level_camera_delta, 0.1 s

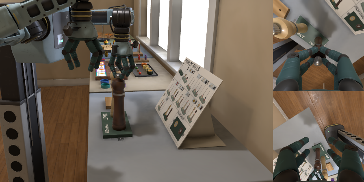R -160 200 873, 0 100 0, -95 0 32, 48, tips 18 -32 131, 19 32 131, -19 32 131, -19 -32 131. L -55 295 1126, 0 100 0, 74 0 -67, 2, tips 19 10 128, 19 -8 126, -19 -18 131, -19 16 131. Base. Camera 542, 0 31 95, 100 -1 0

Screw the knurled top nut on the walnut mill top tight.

R500500500500500500499t500500500i500500500m500500500r500500500 L501500499500515500498t500484491i500523486m500536479r500465477 B500500500
